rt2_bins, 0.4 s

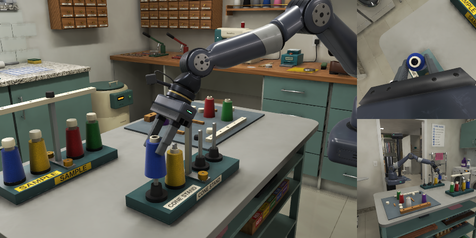R 450 648 970, 17 54 -83, 95 -30 0, 43. Base. Camera -32 1207 1274, 56 -77 -31, -81 -59 -1

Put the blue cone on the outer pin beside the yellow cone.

0 128 128 93 128 128 128 178 128 128 128
